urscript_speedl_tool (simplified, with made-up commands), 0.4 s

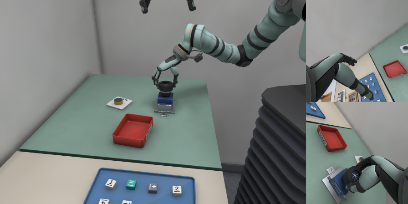R 48 349 745, 1 100 1, -100 1 -7, 46, tips 14 10 105, 18 68 105, 3 68 105. L 32 51 488, 0 100 0, 99 0 13, 81, tips 13 10 103, 18 -89 104, 3 -90 105. Base. Camera 448, 0 49 87, 100 0 0

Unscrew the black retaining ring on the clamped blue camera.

right: speedl(in_tool([0.001, -0.001, 0.000, -0.01, -0.01, -2.11]), a=5)
right: rq_move(157)
right: set_thumb([0.000, -0.007, 0.005])
right: set_index([0.000, 0.006, 0.002])
right: set_middle([-0.001, 0.003, 0.002])
left: speedl(in_tool([0.000, -0.001, 0.000, 0.00, 0.00, 0.00]), a=5)
left: rq_move(0)
left: set_thumb([0.000, 0.000, 0.000])
left: set_index([0.000, 0.000, 0.000])
left: set_middle([0.000, 0.000, 0.000])
set_base([0.000, 0.000, 0.000])
